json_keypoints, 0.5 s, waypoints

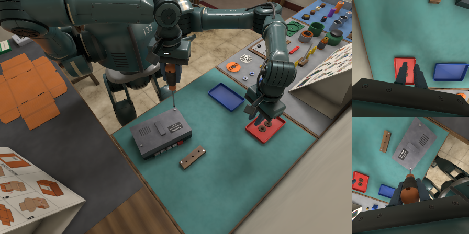R 327 65 238, 1 -1 -100, -59 -81 1, 31. L 512 285 111, 0 0 -100, -100 -9 0, 18. Base. Camera 756 -77 676, -53 18 -83, 39 92 -5
{"right": {"points": [325.5, 66.7, 357.9, 341.9, 85.8, 237.8, 311.6, 44.2, 238.1]}, "left": {"points": [512.2, 284.8, 230.8, 493.0, 283.2, 110.8, 530.8, 286.6, 110.7]}, "base": [0.0, 0.0, 0.000]}

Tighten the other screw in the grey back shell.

{"right": {"points": [324.9, 66.2, 358.2, 323.4, 76.1, 238.2, 328.9, 56.3, 238.2]}, "left": {"points": [512.3, 284.7, 230.6, 493.1, 283.1, 110.7, 530.8, 286.5, 110.6]}, "base": [-0.2, 0.0, 0.000]}
